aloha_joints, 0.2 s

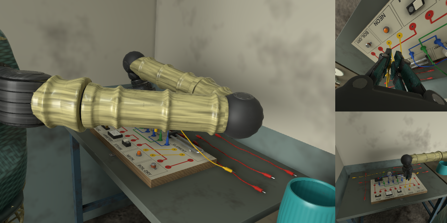R joints 81 73 104 137 -96 -111 150, 501 -368 157, 0 -30 -95, 100 2 0, 11. Torso joints 578. Base. Camera -461 -766 566, 89 31 -33, 34 -94 5
[1.420, 1.278, 1.820, 2.386, -1.672, -1.944, 2.621, 0.09, 0.578, 0.000, 0.000, 0.000]

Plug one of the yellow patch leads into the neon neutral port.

[1.472, 1.190, 1.671, 2.382, -1.720, -1.890, 2.683, 0.00, 0.580, 0.000, 0.000, 0.000]
